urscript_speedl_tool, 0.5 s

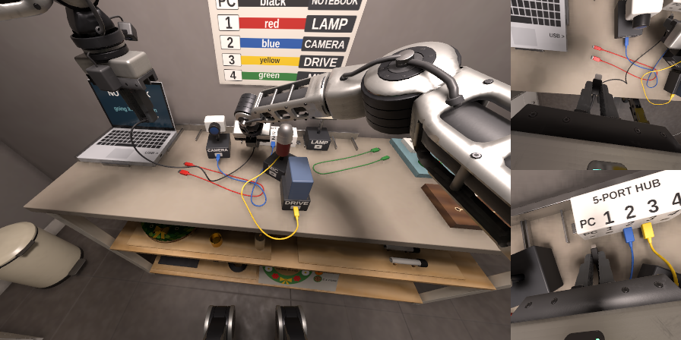R -4 377 499, 5 86 50, 99 0 -10, 11. L -247 191 359, 3 99 11, 97 0 -24, 15. Base. Head 0 46. Camera 422, 0 72 70, 100 0 0

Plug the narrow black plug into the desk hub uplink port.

speedl(in_tool([0.011, 0.000, 0.038, 0.00, 0.00, 0.00]), a=5) # right
rq_move(255) # right
speedl(in_tool([0.000, 0.000, 0.000, 0.00, 0.00, 0.00]), a=5) # left
rq_move(255) # left
set_base([0.000, 0.000, 0.000])
set_head([0.00, 0.00])
